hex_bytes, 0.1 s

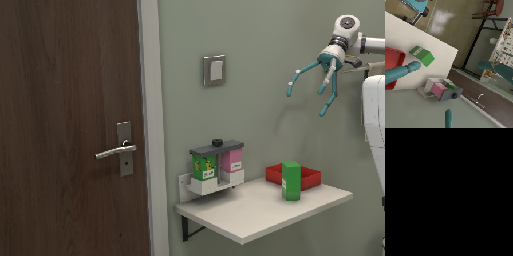R 352 254 1460, -51 69 -52, -63 -71 -33, 123, tips 0 -67 200, 59 34 200, -59 34 200. Camera 1351, -1 22 98, 100 3 0

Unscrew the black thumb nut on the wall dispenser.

7C489C8A166783B8C668F8008308007CD7E88008337E8800
